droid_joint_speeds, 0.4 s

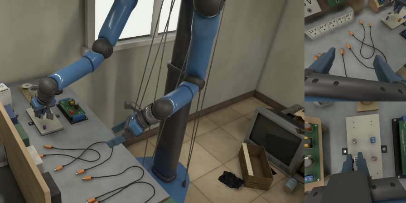R joints -11 28 54 -29 -88 103, 585 -226 67, 1 -49 -87, -100 -1 0, 14. L joints 19 -11 113 43 -75 110, 481 198 169, 59 -50 -64, -72 -68 -13, 94. Torso joints 832. Base. Camera 1019 887 901, -61 -58 -54, -73 67 11

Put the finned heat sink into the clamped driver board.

[0.02, -0.60, 0.97, 0.05, 0.28, -1.25, 0.89, 0.00, 0.00, -0.01, 0.00, 0.00, 0.00, 0.00, 0.000, 0.000, 0.000, 0.000]
